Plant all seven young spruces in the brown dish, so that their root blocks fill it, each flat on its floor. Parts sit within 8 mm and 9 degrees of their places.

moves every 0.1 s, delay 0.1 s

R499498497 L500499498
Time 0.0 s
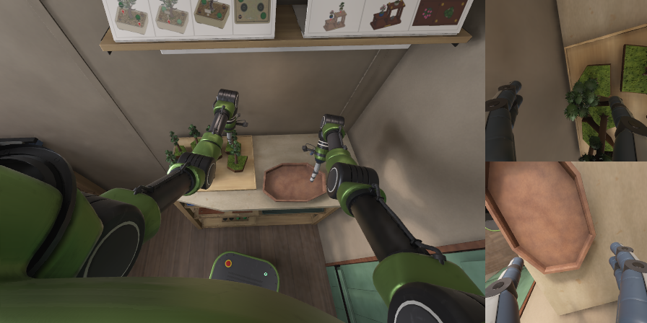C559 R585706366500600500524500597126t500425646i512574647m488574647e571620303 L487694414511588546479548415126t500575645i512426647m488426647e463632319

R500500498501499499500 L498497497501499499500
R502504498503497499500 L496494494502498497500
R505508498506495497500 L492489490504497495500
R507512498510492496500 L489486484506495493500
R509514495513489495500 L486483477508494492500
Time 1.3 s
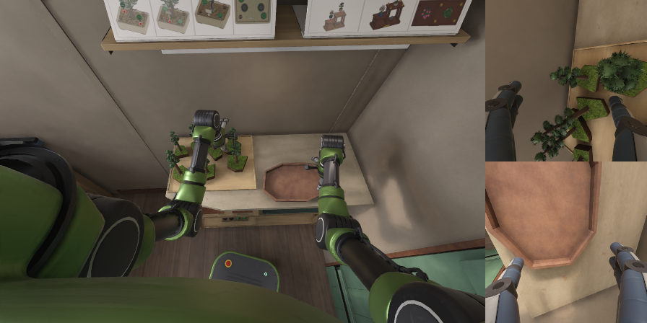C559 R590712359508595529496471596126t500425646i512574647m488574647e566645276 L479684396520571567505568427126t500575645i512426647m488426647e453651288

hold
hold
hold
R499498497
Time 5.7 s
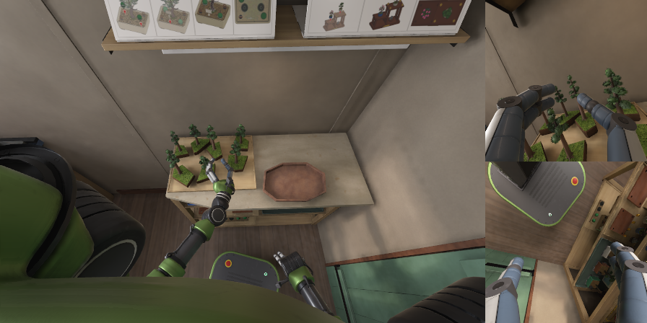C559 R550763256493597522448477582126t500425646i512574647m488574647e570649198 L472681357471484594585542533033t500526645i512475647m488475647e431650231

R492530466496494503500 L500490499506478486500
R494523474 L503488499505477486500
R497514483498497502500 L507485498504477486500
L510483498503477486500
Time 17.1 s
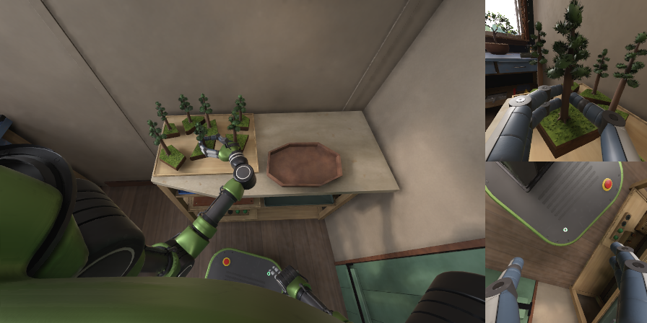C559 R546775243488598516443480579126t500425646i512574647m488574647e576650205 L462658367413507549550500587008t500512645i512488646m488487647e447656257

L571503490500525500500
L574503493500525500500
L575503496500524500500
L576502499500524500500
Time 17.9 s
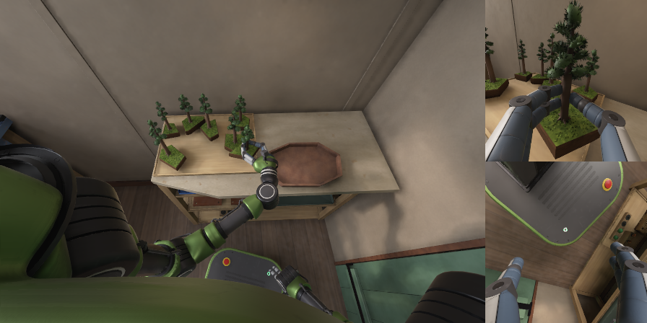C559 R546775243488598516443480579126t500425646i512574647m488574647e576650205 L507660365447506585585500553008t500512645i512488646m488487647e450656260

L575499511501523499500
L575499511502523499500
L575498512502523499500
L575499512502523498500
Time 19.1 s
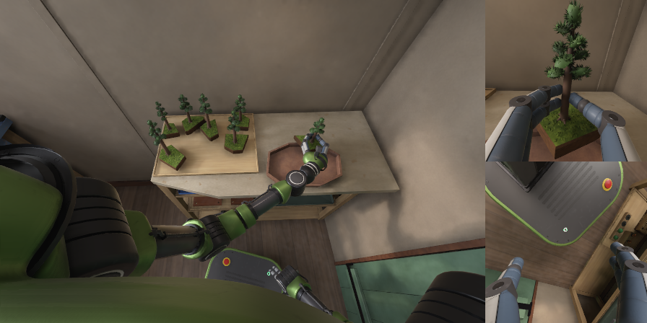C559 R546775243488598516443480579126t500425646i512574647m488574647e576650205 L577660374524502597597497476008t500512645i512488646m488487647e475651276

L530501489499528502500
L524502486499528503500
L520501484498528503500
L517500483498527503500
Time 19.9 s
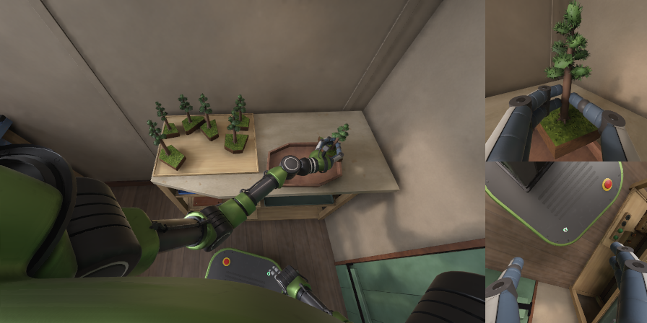C559 R546775243488598516443480579126t500425646i512574647m488574647e576650205 L592660365569506572572499431008t500512645i512488646m488487647e475649281

L502499494500507501500
hold
hold
hold
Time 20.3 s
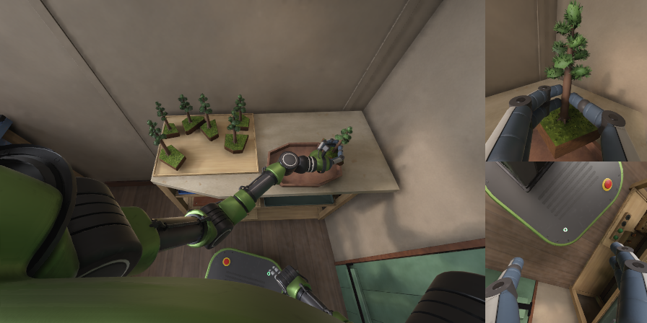C559 R546775243488598516443480579126t500425646i512574647m488574647e576650205 L594660363576507564565500424008t500512645i512488646m488487647e475649283

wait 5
L499497499
Lt500486494i500514494m500514494
hold
hold
hold
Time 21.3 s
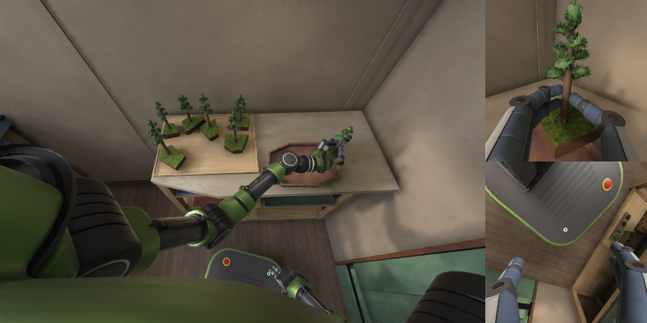C559 R546775243488598516443480579126t500425646i512574647m488574647e576650205 L594660363576507564565500424008t500512645i512488646m488487646e475649283

L499501499500499499500
L499503498500498499500
L499507498
L499510498500498500500
L499514499
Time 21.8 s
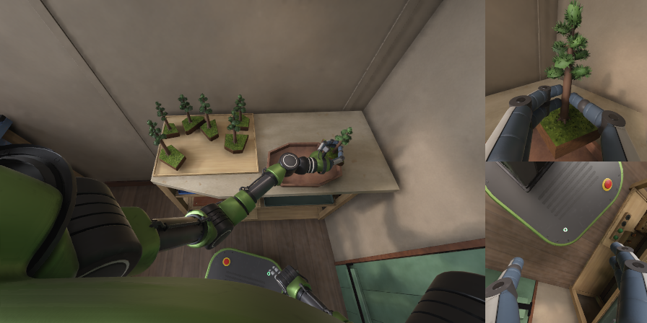C559 R546775243488598516443480579126t500425646i512574647m488574647e576650205 L594662363575507566566500425008t500512645i512488646m488487646e476649282

L499517499
L499518499
L498517499
L498514499
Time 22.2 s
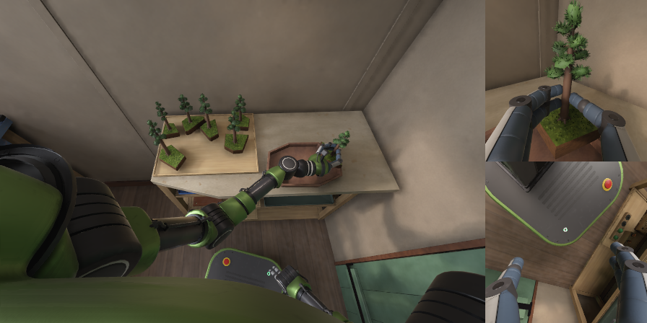C559 R546775243488598516443480579126t500425646i512574647m488574647e576650205 L594667363575507566566500425008t500512645i512488646m488487646e476649283

L498511499
hold
hold
hold
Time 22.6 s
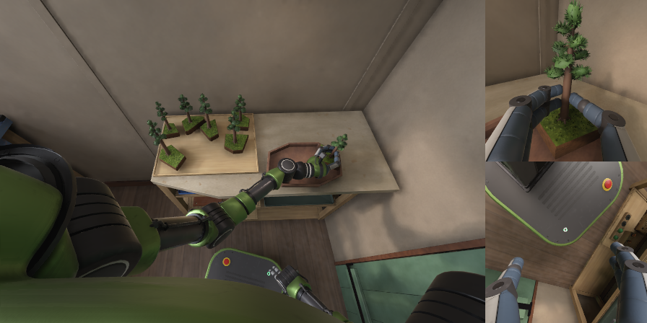C559 R546775243488598516443480579126t500425646i512574647m488574647e576650205 L594670362575507566566500425008t500512645i512488646m488487646e476648283

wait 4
L499500500t500493497i500507497m500507497
Lt500499500i500501500m500501500
Lt500501500i500498500m500498500
Lt500502500i500497500m500497500
Lt500503500i500496500m500496500
L499499499t500508500i500492500m500493500
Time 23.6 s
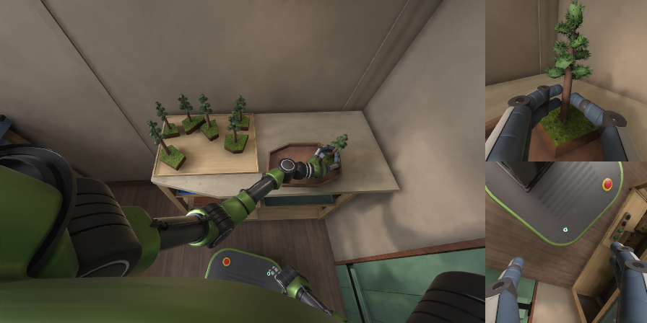C559 R546775243488598516443480579126t500425646i512574647m488574647e576650205 L594671363575507566566500425013t500515645i512486647m488485647e477648284

Lt500511500i500491500m500491500
Lt500508500
hold
Li500498500
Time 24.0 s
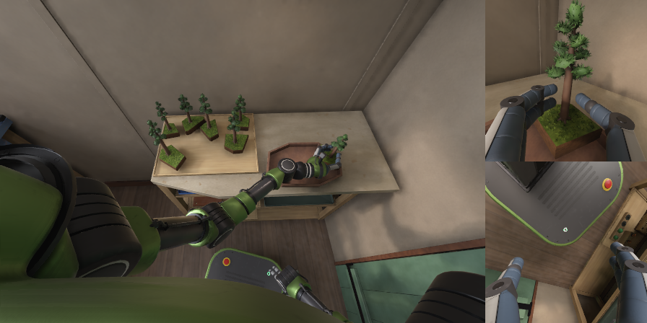C559 R546775243488598516443480579126t500425646i512574647m488574647e576650205 L594671363575507566566500425030t500524645i512478647m488477647e477648283

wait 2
L492499494
L486498488
L478498485
L472496486
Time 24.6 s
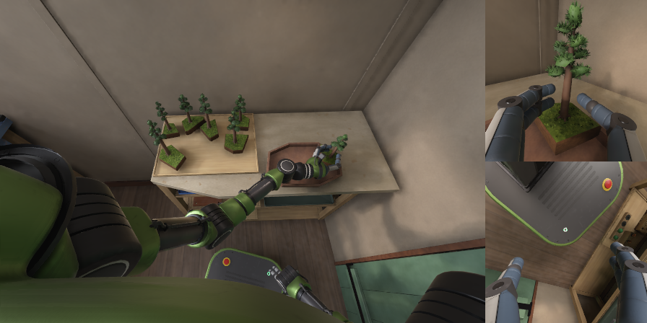C559 R546775243488598516443480579126t500425646i512574647m488574647e576650205 L592671361575507566566500425033t500525645i512476647m488475647e475649282

L461497490501499499500
L449497496501498499500
L438497500501497499500
L430496502500496500500
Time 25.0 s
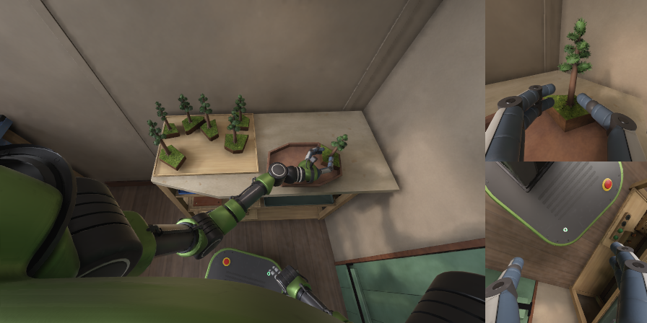C559 R546775243488598516443480579126t500425646i512574647m488574647e576650205 L580670358574507567567500426033t500525645i512476647m488475647e463654274

L426496503500495500500
L424497503500495500500
L424498503500495500500
L424499503501494499500
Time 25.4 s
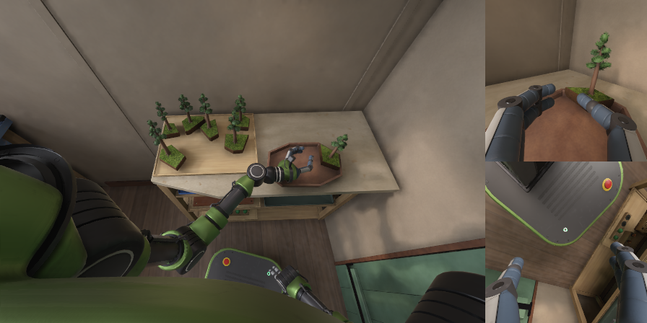C559 R546775243488598516443480579126t500425646i512574647m488574647e576650205 L561669359571507570570500429033t500525645i512476647m488475647e454656266

L424500503501494499500
L424501503501494499500
L424501503500494500500
L424500503500493500500
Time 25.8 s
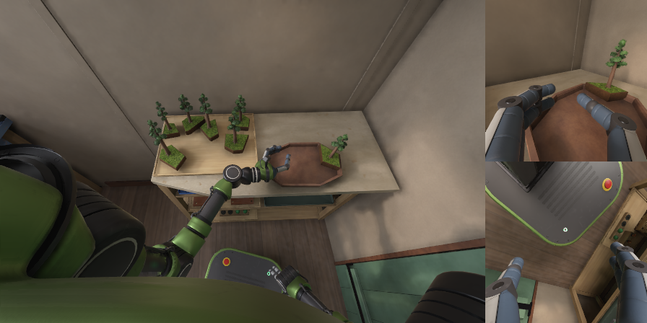C559 R546775243488598516443480579126t500425646i512574647m488574647e576650205 L537669360567507574574500432033t500525645i512476647m488475647e447656255

L424500502500493500500
L424500502500493500500
L424500501500493499500
L424500501501492499500
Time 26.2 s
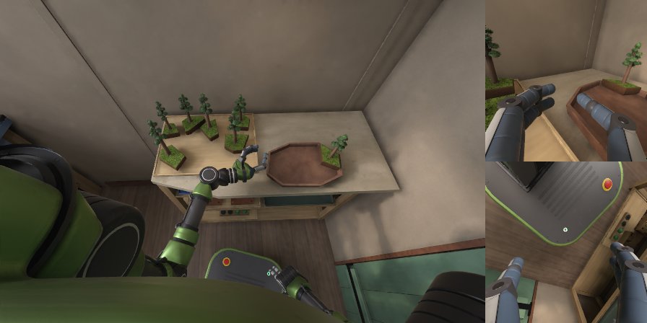C559 R546775243488598516443480579126t500425646i512574647m488574647e576650205 L511670362562507578578500438033t500525645i512476647m488475647e446655244

L424501500501492499500
L424500499501492500500
L424500497500491500500
L424500495500491500500
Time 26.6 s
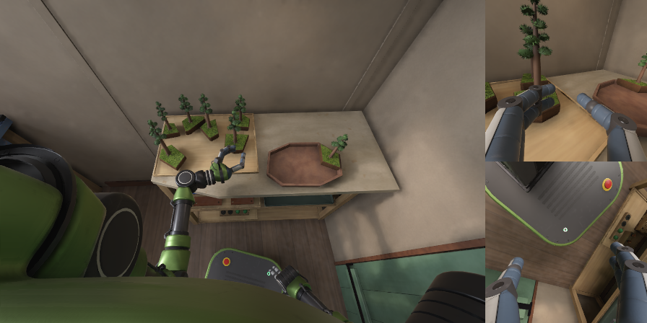C559 R546775243488598516443480579126t500425646i512574647m488574647e576650205 L488670362556506583583500444033t500525645i512476647m488475647e451655240

L425500492500490500500
L425499489500489500500
L426499487500488500500
L426499485500487500500
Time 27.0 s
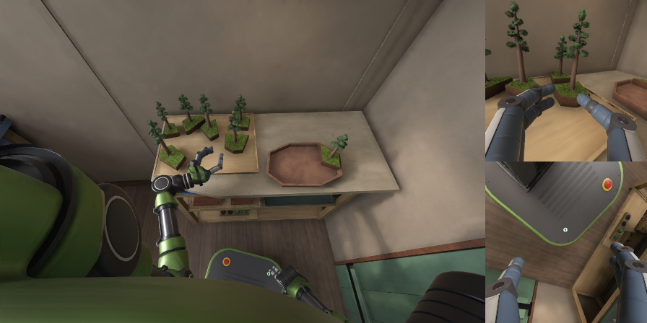C559 R546775243488598516443480579126t500425646i512574647m488574647e576650205 L465670359547506588588500453033t500525645i512476647m488475647e457654240

L426500483500486500500
L426500482500485500500
L426500485500485500500
L427501490500484500500
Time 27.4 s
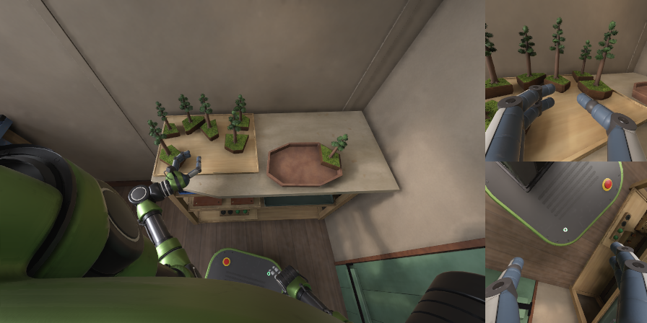C559 R546775243488598516443480579126t500425646i512574647m488574647e576650206 L445670355536507593593499464033t500525645i512476647m488475647e461654242

L432501497500485501500
L440501503500487501500
L453500507500490501500
L467500507500493500500
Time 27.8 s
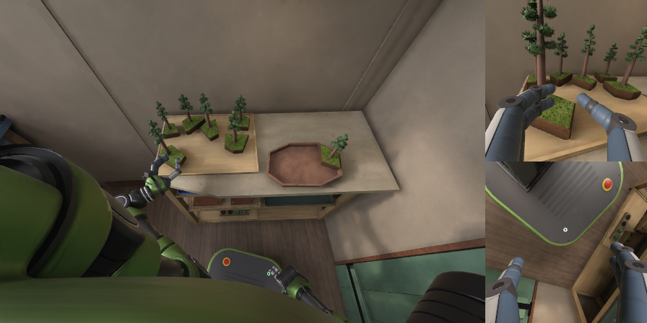C559 R546775243488598516443480579126t500425646i512574647m488574647e576650206 L422670353521507598598500479033t500525645i512476647m488475647e460655250

L480500505
hold
L496499501
hold
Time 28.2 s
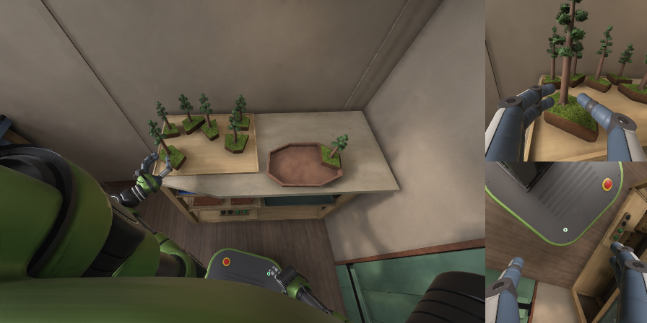C559 R546775243488598516443480579126t500425646i512574647m488574647e576650205 L415670355516507598599500484033t500525645i512476647m488475647e458656252

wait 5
L501501500
hold
hold
hold
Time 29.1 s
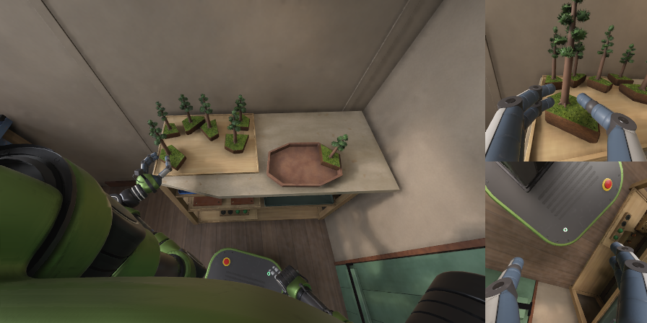C559 R546775243488598516443480579126t500425646i512574647m488574647e576650205 L415670355516507599599500484033t500525645i512476647m488475647e458656252

hold
L502501509
L504501518
L505502527
L505502529
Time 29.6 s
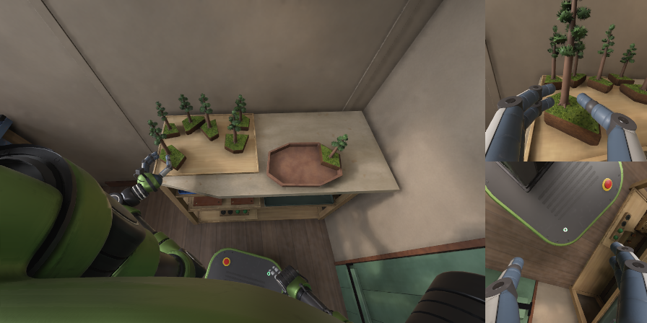C559 R546775243488598516443480579126t500425646i512574647m488574647e576650206 L416670358516507599599500484033t500525645i512476647m488475647e456656253

L504501525
L503501518
hold
L501500504
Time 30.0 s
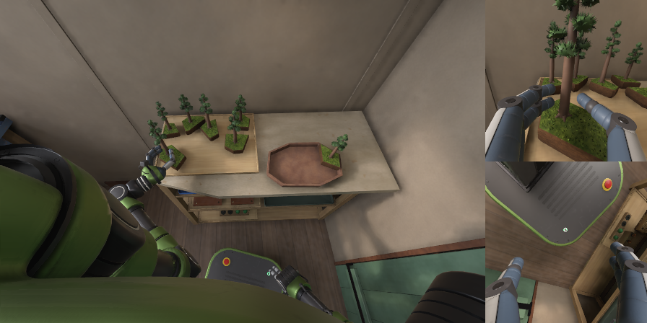C559 R546775243488598516443480579126t500425646i512574647m488574647e576650205 L417671365516507598599500484033t500525645i512476647m488475647e453656254

hold
hold
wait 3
Lt500495500i500505500m500505500
hold
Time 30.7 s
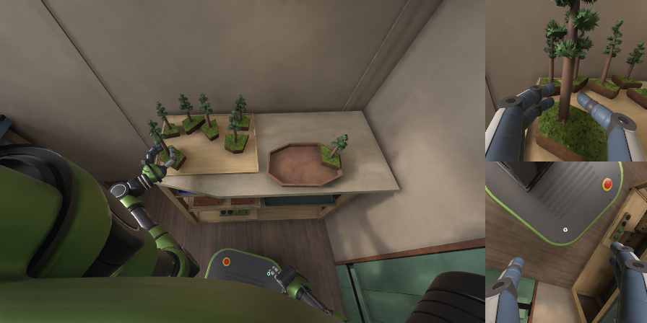C559 R546775243488598516443480579126t500425646i512574647m488574647e576650205 L417671366516507599599500484032t500525645i512476647m488475647e453656255

Li500505500m500505500
Lt500495500i500505500m500505500
Lt500495500i500505500m500505500
Li500505500m500505500
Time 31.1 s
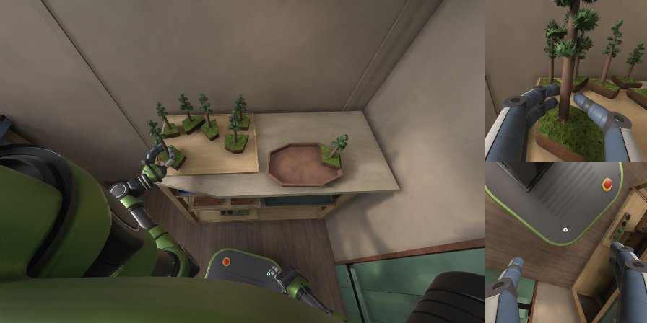C559 R546775243488598516443480579126t500425646i512574647m488574647e576650205 L417671366516507599599500484020t500519645i512482647m488482647e453656255

Lt500495500i500505500m500505500
Lt500495500i500501500m500500499
Lt500498499i500503499m500503499
Lt500492496i500508497m500508497
Lt500486493i500513495m500514495
Lt500485492i500514494m500515494
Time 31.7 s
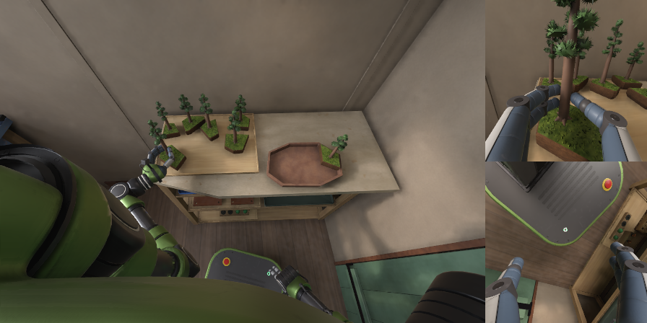C559 R546775243488598516443480579126t500425646i512574647m488574647e576650205 L417671366516507599599500484012t500514645i512486647m488485646e452656255

Lt500485493
Lm500514495
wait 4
L500499498
hold
hold
hold
L500491499
L500482499
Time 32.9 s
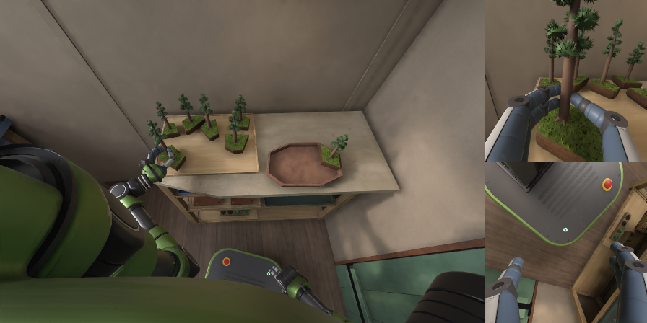C559 R546775243488598516443480579126t500425646i512574647m488574647e576650205 L417671366516507599599500484011t500514644i512486646m488485646e453656254

L500471499500500500500
L501465500
L507467504500499500500
L516473509500497500500
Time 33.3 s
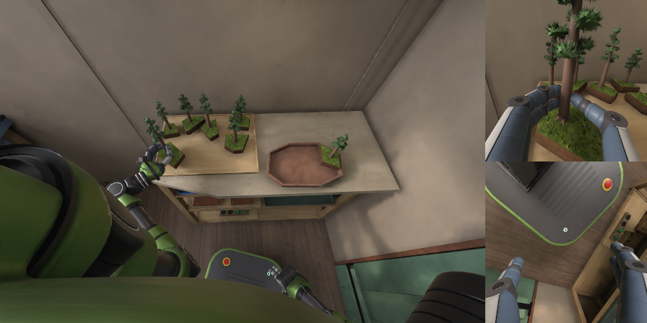C559 R546775243488598516443480579126t500425646i512574647m488574647e576650205 L417665366516507598599500484011t500514644i512486646m488485647e453656254

L531483517500495500500
L544491522501492500500
L557497525501490499500
L566500524502488499500
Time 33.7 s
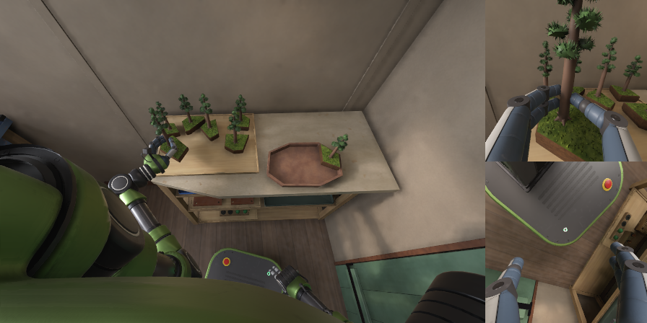C559 R546775243488598516443480579126t500425646i512574647m488574647e576650205 L426658371510507599599500490011t500514644i512486646m488485647e456656248

L570502518502487499500
L571504510503487499500
L569504500503488499500
L566503490503488499500
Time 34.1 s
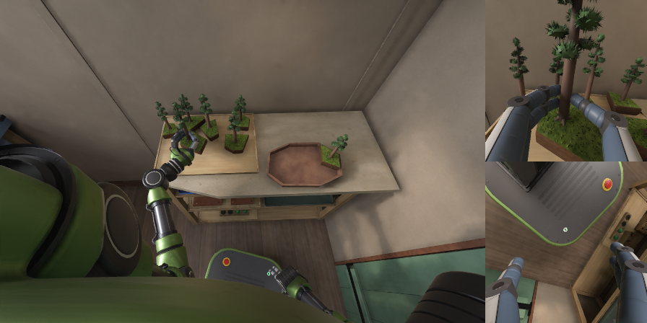C559 R546775243488598516443480579126t500425646i512574647m488574647e576650205 L447659378496505600600499504011t500514644i512486646m488485647e453654237

L563502479503488499500
L559501470503488499500
L555501466502489500500
L551499466502489500500
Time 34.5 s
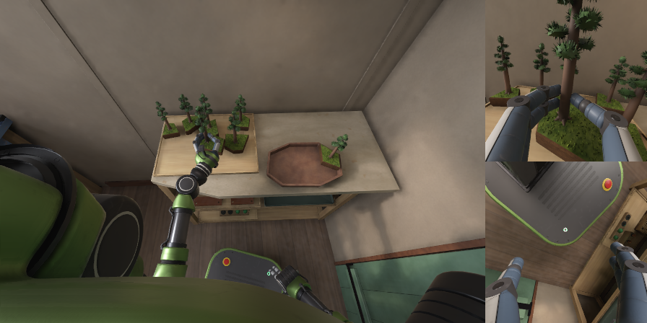C559 R546775243488598516443480579126t500425646i512574647m488574647e576650205 L466660372483502599599497517011t500514644i512486646m488485647e442651229

L551498469501489500500
L554499473500489499500
L561500478498488500500
L567502482497487500500
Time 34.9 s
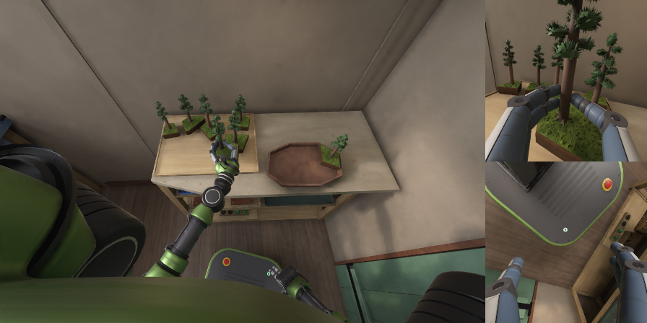C559 R546775243488598516443480579126t500425646i512574647m488574647e576650206 L480659364473501596596497527011t500514644i512486646m488485647e432651233

L572500485496485500500
L575498487496485500500
L577496489496484500500
L577496490497484500500
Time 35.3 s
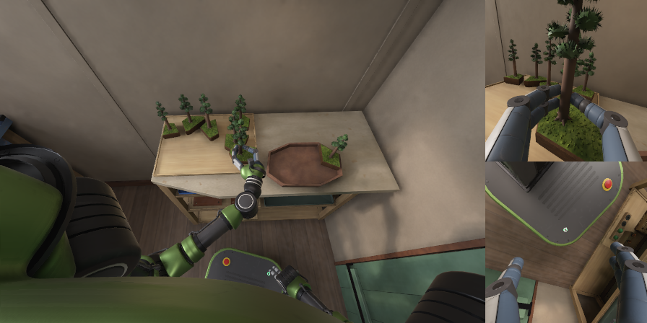C559 R546775243488598516443480579126t500425646i512574647m488574647e576650205 L500660359459504591591498541011t500514644i512486646m488485647e437655250

L577496491497484500500
L577496492498484500500
L577496493498484499500
L576496493499485499500
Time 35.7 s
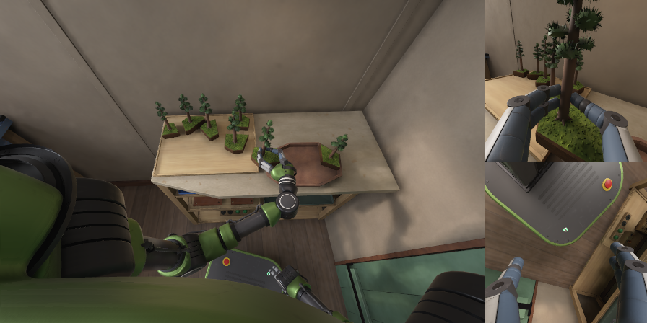C559 R546775243488598516443480579126t500425646i512574647m488574647e576650205 L526659356443506582582500557011t500514644i512486646m488485647e468654267

L569497492499486499500
L559499492499488499500
L542504493499491499500
L525511495500494499500t500486494m500515494
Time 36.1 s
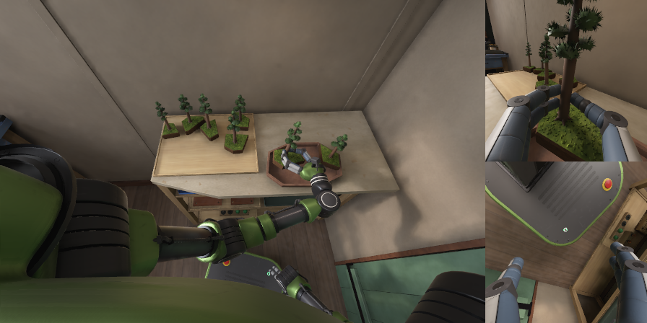C559 R546775243488598516443480579126t500425646i512574647m488574647e576650205 L545659354432507573573500568011t500514644i512486646m488485647e489646273

L512521497
L504528498
L500528499
L499523499
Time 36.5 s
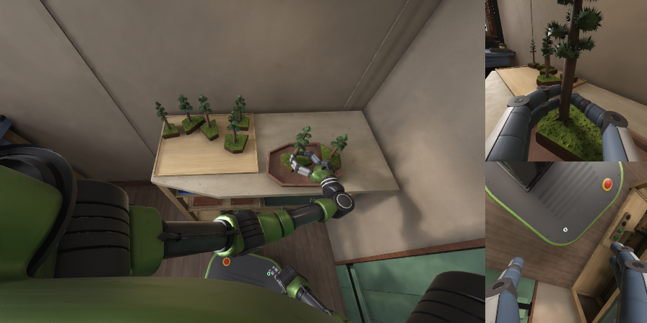C559 R546775243488598516443480579126t500425646i512574647m488574647e576650205 L552664353428507569570500572011t500514644i512486646m488485647e500639276

L498515499
hold
hold
hold
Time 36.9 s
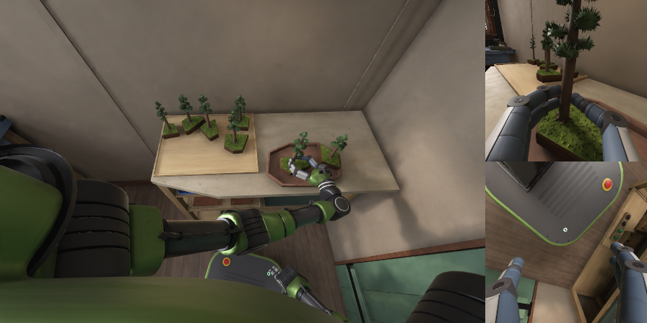C559 R546775243488598516443480579126t500425646i512574647m488574647e576650205 L551671353428507570570500572011t500514644i512486646m488485646e502637276

hold
hold
L499499499
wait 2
Lt500493498i500507498m500507498
Lt500501500i500501500m500501500
Lt500501500i500499500m500499500
Lt500502500i500497500m500497500
Lt500503500i500496500m500496500
Lt500508500i500492500m500492500
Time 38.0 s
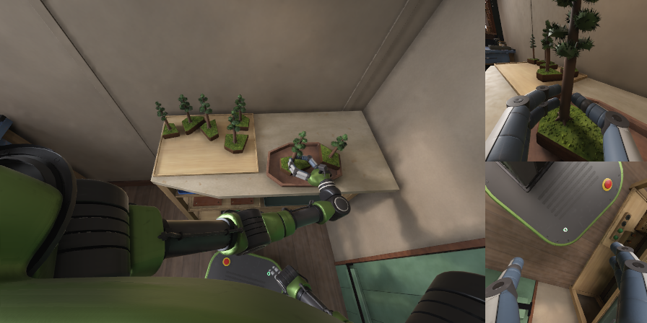C559 R546775243488598516443480579126t500425646i512574647m488574647e576650205 L551671353429507570570500572016t500516645i512485647m488484647e502637276

Lt500508500i500492500
hold
L499500499
hold
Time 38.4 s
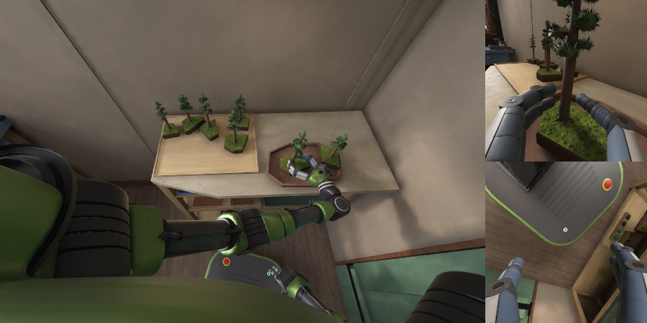C559 R546775243488598516443480579126t500425646i512574647m488574647e576650205 L551671353429507570570500572032t500525645i512476647m488476647e502637276

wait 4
L498499500
hold
hold
hold
L499499500500502500500
L498499499501505499500
L498499498501510498500
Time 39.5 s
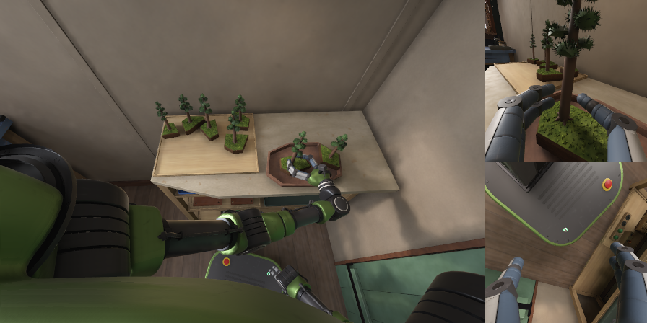C559 R546775243488598516443480579126t500425646i512574647m488574647e576650205 L551671354429507570570500571033t500525645i512476647m488476647e501638276

L497500498502515497500
L496499497502519497500
L495499497502522498500t500500501
L495498497501524499500
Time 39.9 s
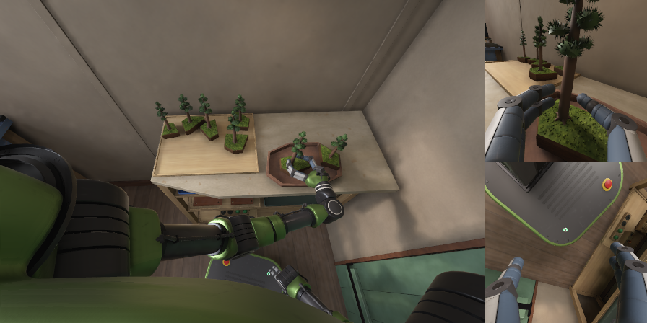C559 R546775243488598516443480579126t500425646i512574647m488574647e576650205 L551671353441508580580497560033t500525645i512475647m488476647e489646272

L495498497501526500500
L495498498501526500500
L495499498501526500500
L495499498501526500500
